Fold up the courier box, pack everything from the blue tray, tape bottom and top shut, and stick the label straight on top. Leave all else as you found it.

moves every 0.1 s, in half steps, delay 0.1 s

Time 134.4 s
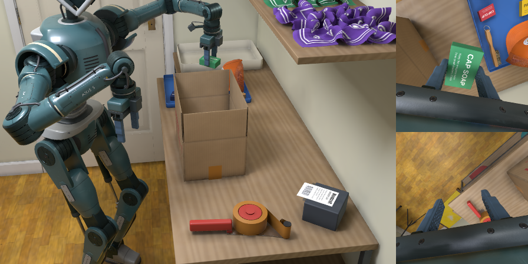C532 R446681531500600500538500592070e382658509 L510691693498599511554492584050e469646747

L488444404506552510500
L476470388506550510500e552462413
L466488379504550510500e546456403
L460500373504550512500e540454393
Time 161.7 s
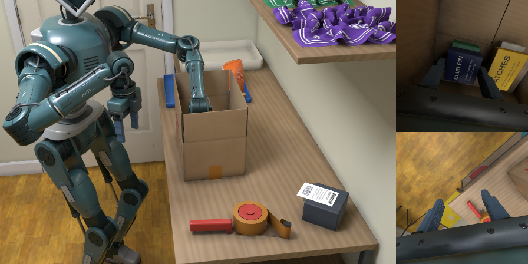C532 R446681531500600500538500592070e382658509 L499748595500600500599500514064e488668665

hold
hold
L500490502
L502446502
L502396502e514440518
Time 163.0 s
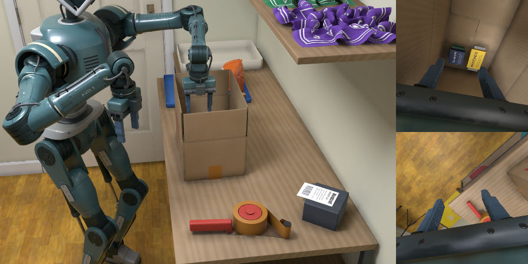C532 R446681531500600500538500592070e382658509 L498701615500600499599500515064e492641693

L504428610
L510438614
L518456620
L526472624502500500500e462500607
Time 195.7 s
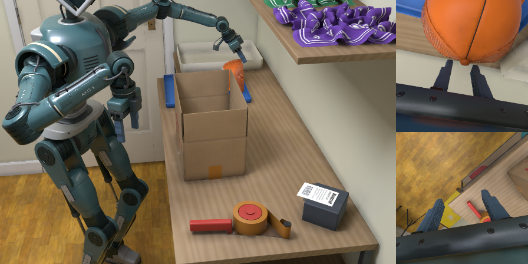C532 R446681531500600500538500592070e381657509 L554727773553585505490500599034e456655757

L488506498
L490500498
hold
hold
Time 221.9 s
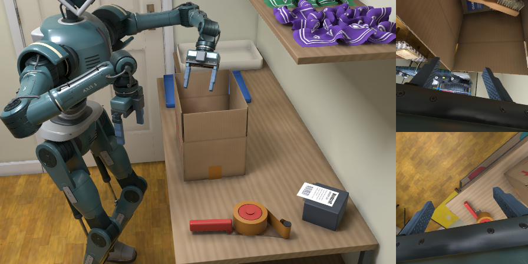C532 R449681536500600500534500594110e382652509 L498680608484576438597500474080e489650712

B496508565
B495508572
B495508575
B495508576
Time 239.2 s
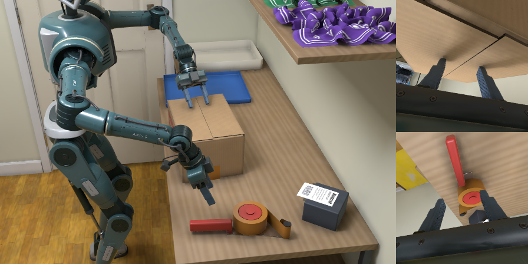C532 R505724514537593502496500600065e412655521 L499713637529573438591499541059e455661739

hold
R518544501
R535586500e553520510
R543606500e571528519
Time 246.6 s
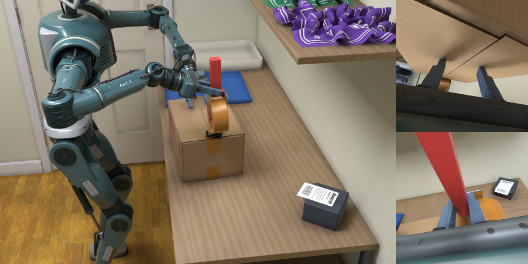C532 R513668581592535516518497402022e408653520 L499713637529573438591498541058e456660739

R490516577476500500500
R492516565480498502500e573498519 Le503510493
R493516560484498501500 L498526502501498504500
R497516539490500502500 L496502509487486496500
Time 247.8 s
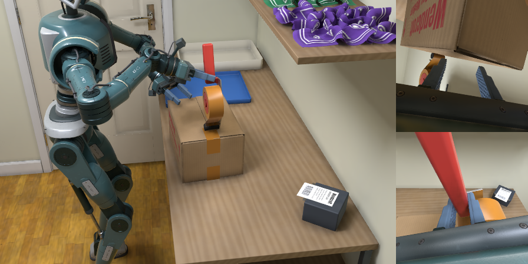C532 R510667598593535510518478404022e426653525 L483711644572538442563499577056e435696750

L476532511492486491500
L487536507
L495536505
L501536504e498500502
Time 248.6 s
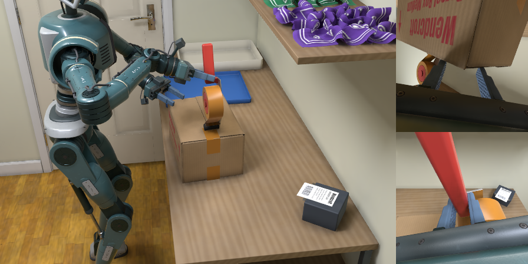C532 R510667598593535509518478404022e427653525 L478713646580526446556499583056e424708749

R489516571493500503500
R488516586490500502500
R488514588490500502500
R488514586492500501500 L502536502
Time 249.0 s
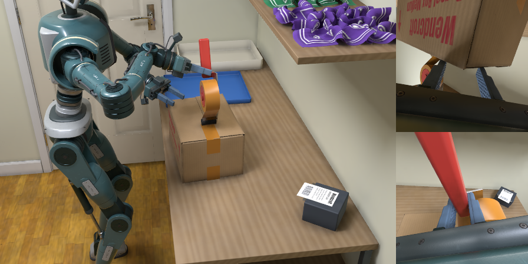C532 R507668614594534506517470406022e446653536 L478713646580526446556499583056e424708749

R488514586494500501500e589496585
R490514585494500501500e582494590
R490514587494500503500e573496596
R488514588494500503500e564494604
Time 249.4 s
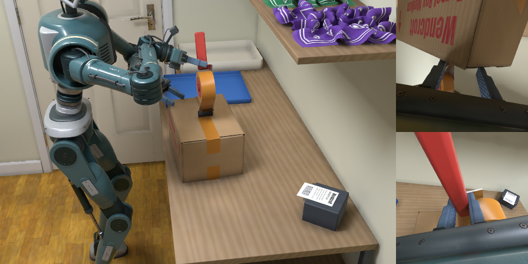C532 R503668632594534504516464408022e464651555 L478713646580526446556499583056e423707749

R488512588494500501500e556498602
R490512587496500501500
R490512585496500501500
R488512586494500501500
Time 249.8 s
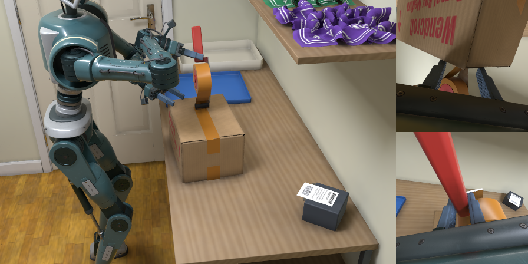C532 R501669647594533502516460410022e472651571 L478713646580526446556499583056e424708749

R488512586496498501500
R490510585496498501500e510488596
R488512590492500500500e501460604
R486520600479500498500e487438627
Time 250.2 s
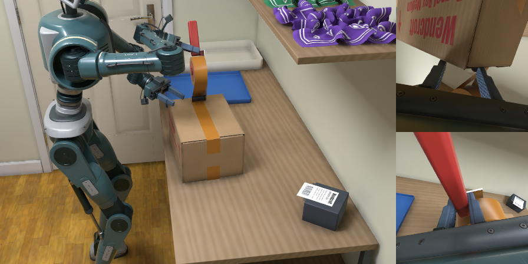C532 R497670667595532500516454412022e476646598 L478713646580526446556499583056e423708749

R484526609469500496500e471432640
R484530609465500496500e453436643
R485538596465500496500e445458630
R492550569464500492500e452494605
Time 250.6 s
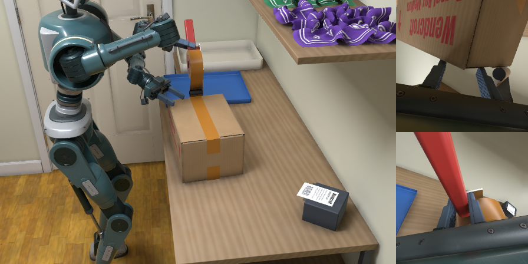C532 R493676689596528492513434426022e467634627 L478713646580526446556499583056e424708749

R496560545462498491500
R499562529460498493500e477544559
R500546512464500494500e495558527
R504518487e511538494
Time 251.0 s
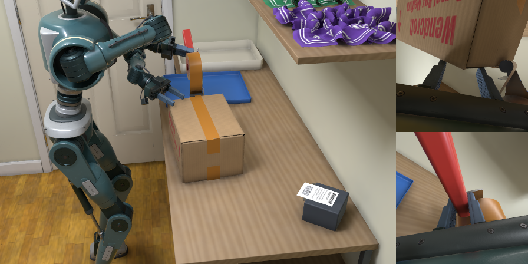C532 R491686696597521487510418443022e462639639 L478713646580526446556499583056e424708749

R510498468e516508477
R512492467492504499500
hold
R509500484
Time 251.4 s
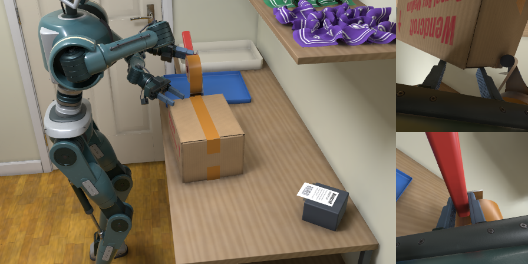C532 R491687694597521489511418444023e464643637 L478713646580526446556499583056e424708749

hold
R510506480
R511522470
R515526459494506499500
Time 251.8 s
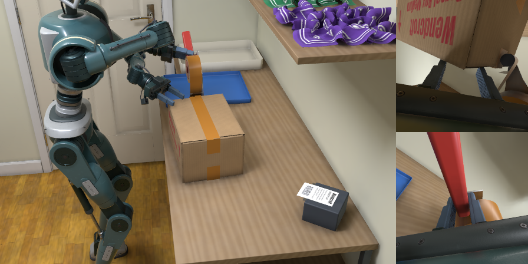C532 R491687694597521489511418444024e465643636 L478713646580526446556499583056e424708749

R515506450507506503500
R516484444517506505500
R516474442521504504500
R516476444521504504500e519470439
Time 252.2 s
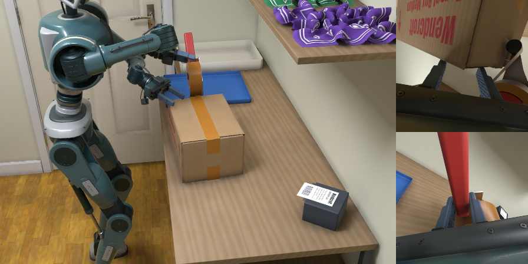C532 R493687685596526493514429431025e470643626 L478713646580526446556499583056e424708749

R516478442521506504500e512458445
R514482446517506503500e506458454
R509490464504504501500
hold
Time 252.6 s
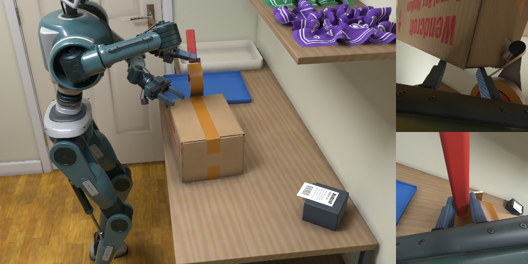C532 R495683678595530498516443419025e472637616 L478713646580526446556499583056e424708749

hold
hold
R502494510492504500500e487476527
R499482529494504501500e481470540
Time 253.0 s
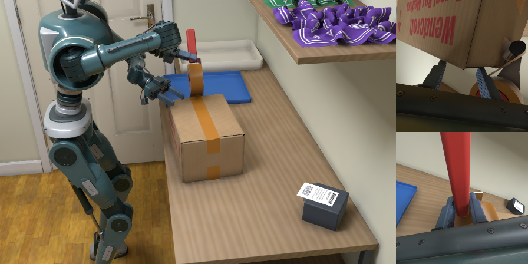C532 R495683678595530498516443419025e472637616 L478713646580526446556499583056e424708749

R499452525506502501500e490476512
R502428500519500503500
R507412472525500503500
R510410457527500505500
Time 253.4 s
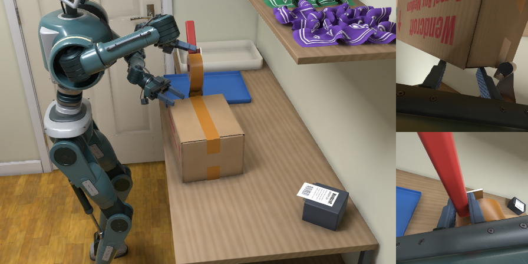C532 R495670680595533499516452414022e470629613 L478713646580526446556499583056e424708749

R513432437529500505500
R519456417529500505500
R522476402529500505500
R521482396529500505500
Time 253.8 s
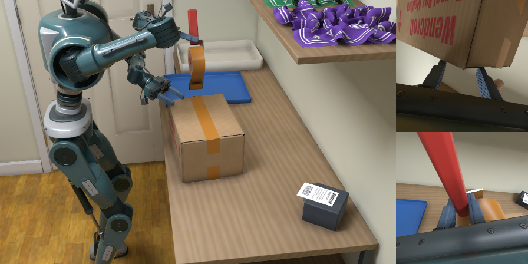C532 R497660666593536506518470406022e471627596 L478713646580526446556499583056e423708749

R519486397529500505500
R521486394527502505500
R525494383523502504500 L501528504
R527502373517502503500 L501520504
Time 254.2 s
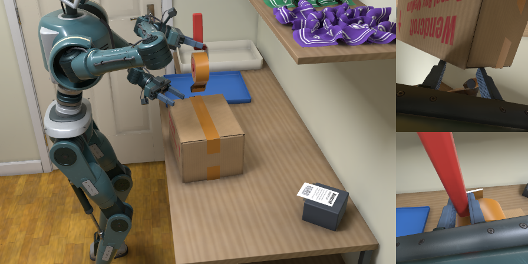C532 R501657644592537514518491402022e466631566 L478713646580526446556499583056e423708749

R526508367513500504500 L503512504
R526508365513500502500 L502504502
R526508365514502501500 L500496502
R524506365514502501500 L498490502
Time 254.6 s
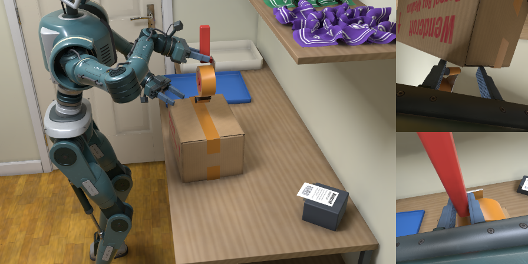C532 R507659617591537518519502402022e445642536 L478713646579530447556499583056e424707749

R524506365515502503500 L501484504
R524506365515502503500 L501484506
R524510367521508502500 L500486508500502500500
R522512370527516503500 L500490508500504500500e505482517
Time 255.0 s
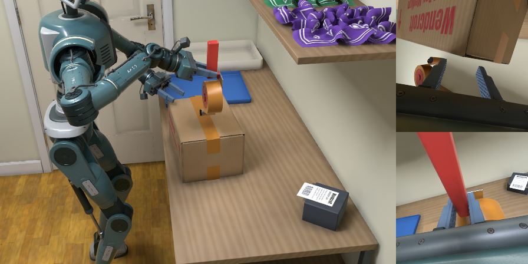C532 R512660589590538521517514402022e416652521 L478710647579531447556500583056e426706750

R521518374536532506500e440520493 L500494510500508500500e504478522
R522520376544546508500 L498494513500510500500
R522524380550552509500 L499496514500510500500
R522526378550552509500 L499498514500510500500
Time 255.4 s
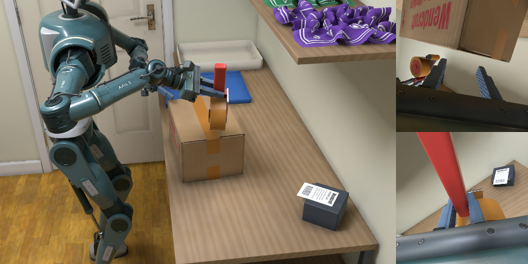C532 R518665559592538506487545412022e401656519 L478708650575531442561500579056e426700756

R520528378550552509500 L499500516500510500500
R518528379551552511500 L497502517500510500500
R516530381551552511500 L499500518502510500500
R516534387551552511500 L499500518502510502500
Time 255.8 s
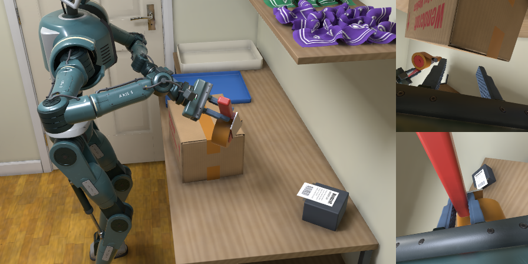C532 R521671537589545489459568439022e401656519 L478708653571531437566500575056e424697760

R510542411550552509500 L499500518500510502500
R502550435552552509500 L497500517500510500500
R496558458553552510500 L497502517500510500500
R494562471553552510500 L497500519500510500500
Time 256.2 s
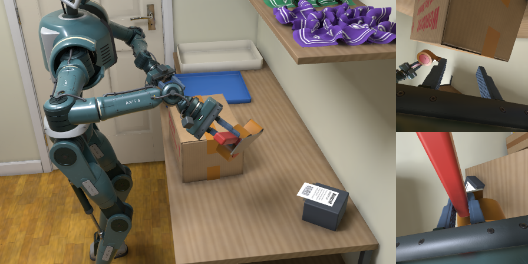C532 R523682518577559475438578494022e406655520 L477708657566532432572500569056e422691767

R492566477553552510500 L499500518500510500500
R490568479552552509500 L497502519500510500500
R490568481552552509500 L497502519500512500500
R491568483553552510500 L497500519500512500500
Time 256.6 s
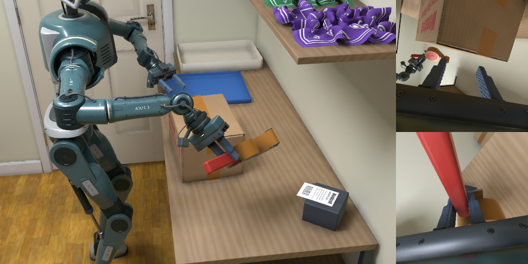C532 R522695514564572473439569539022e410654520 L477708661561533428576500565056e420687771

R491568485553552510500 L499500518502510500500
R492568487552552509500 L497500517502510502500
R490576492550550507500 L497500517500510500500
R492590500548548507500 L499500518500510500500
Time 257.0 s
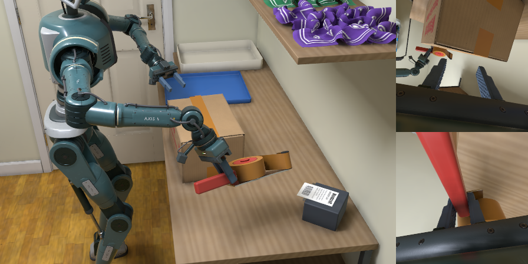C532 R520710510549585481458542580022e417654522 L477708664555533424581500559056e418680775

R494610509546546508500 L499502518500510500500
R495622515544542506500e548510517 L499500518500510500500e497482505
R495622517538536505500 L497500517500510502500e500462512
R496606513531532502500 L495500519500510502500
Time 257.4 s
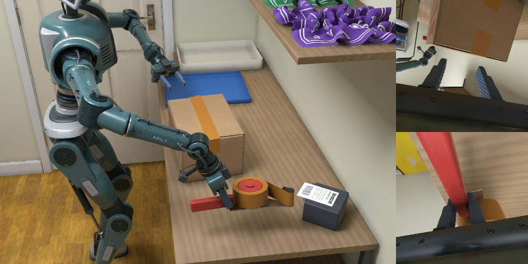C532 R519737513538592496488509599022e429657526 L476708668549534420585500552056e417673778

R496584509519518503500 L497498519502510500500
R496560503 L497502519500510500500
R500546502 L497500519500510500500
R498542500500500498500 L497502519500510500500
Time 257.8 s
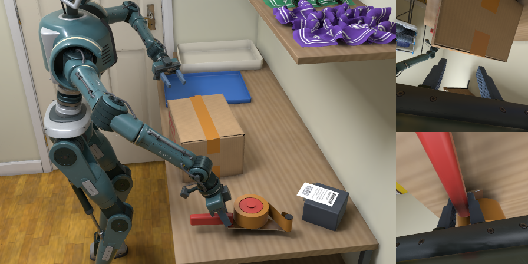C532 R518753514536593501497500600022e435662529 L476708673543534416589500546056e417664780

R500526500 L498500511
hold
hold
hold
R500500502502500498538
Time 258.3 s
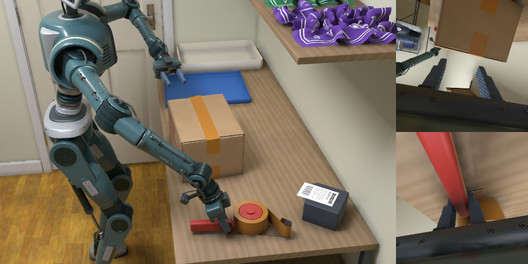C532 R518756514537593501497500600022e437664530 L476708674541534415590500544056e417662780

hold
hold
hold
hold
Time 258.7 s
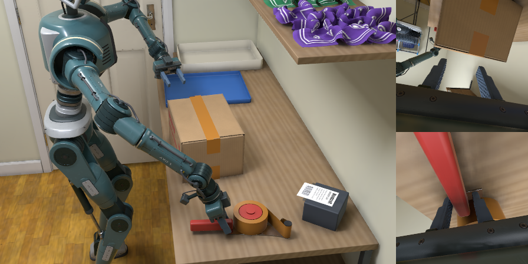C532 R518756514537593501497500600042e436664530 L476708674541534415590500544056e417662780

hold
hold
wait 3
R498494498
R486458499
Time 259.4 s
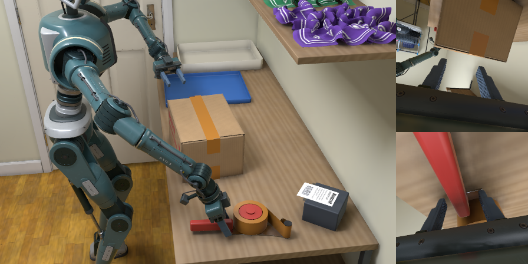C532 R518756514537593502497500600060e436664530 L476708674541534415590500544056e417662780

R469418500
R461394499
R464400501
R478438500
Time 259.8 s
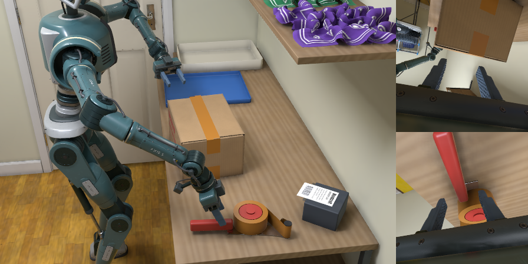C532 R513742514538593501497500600060e425657524 L476708674541534415590500544056e417662780

R492478501
hold
hold
hold
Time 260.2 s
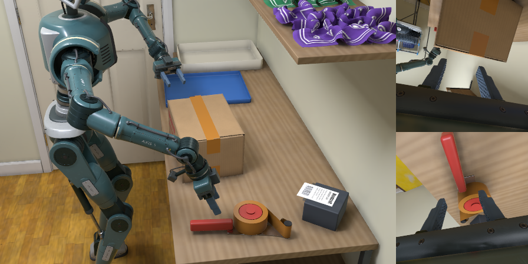C532 R510734514538593501497500600060e419656522 L476708674541534415590500544056e417662780

hold
R498500500
hold
R498498498
hold
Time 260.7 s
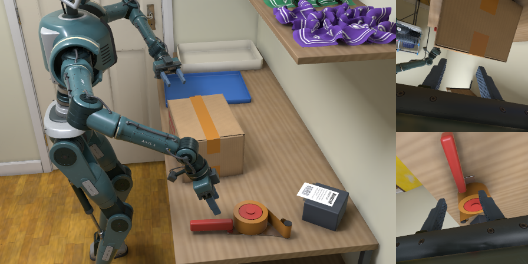C532 R510734514537593501497500600060e419656522 L476708674541534415590500544056e417662780

R500500500
hold
R500476510500498500476 L503498504504504501496
R501432526 L505494513513508504500
R503398540 L508490523517510505500
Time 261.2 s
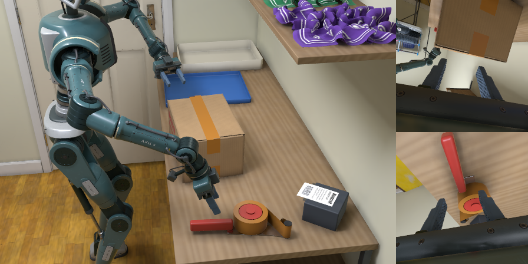C532 R510732514537593501496500600056e418656522 L476708674540535415590500543055e418660780

R502386544 L509488527520510507496
R505390546 L509490527521512506500
R507400548 L509490527521512506496
R513416557494496501500 L509488527519510505500e511424470
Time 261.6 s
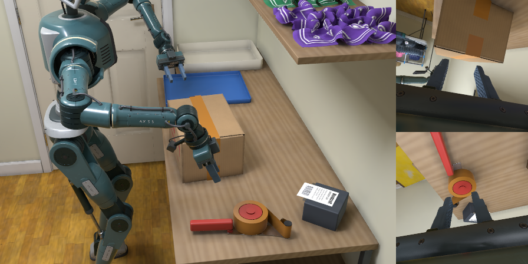C532 R510710523538593501496500600036e414654521 L478705679532547418593498536048e424639775

R519432568484490499500 L509488527519510505496e499452484
R529452578471482497500 L509488527519510505500e494468491
R537472587458474496500 L509490527521510506496e496474491
R544488594452470495500 L509490527521510506500e498474488
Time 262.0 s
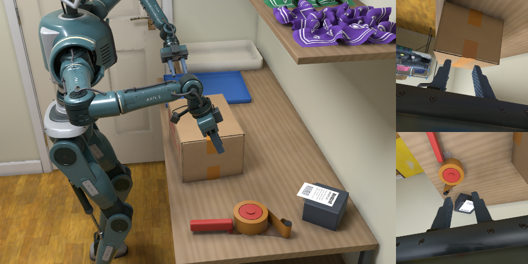C532 R515694539539591491488515598036e423651523 L480703686524561424596497528037e424626771

R547496601450468495500e582476536 L511490526520510507496e500474488
R550500605450468495500e590474546 L509488529520510507500e501474486
R550498605448468493500e594476556 L509488529519510505496e503474483
R550500605450468493500e594482568 L509488529519512505500e503476483
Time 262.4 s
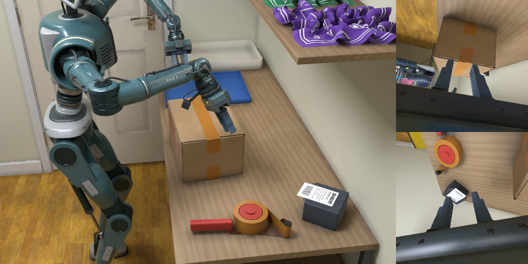C532 R524693557546584471470545584036e436647529 L481700691516571432598498521032e424622769

R550498605450470493500 L509488527519512505496e505482485
R550496605450470493500 L509488527520510507500e506488489
R550496607450468495500 L509488527520510507496e506492491
R540498584460476495500 L506490521515508503500e505496493
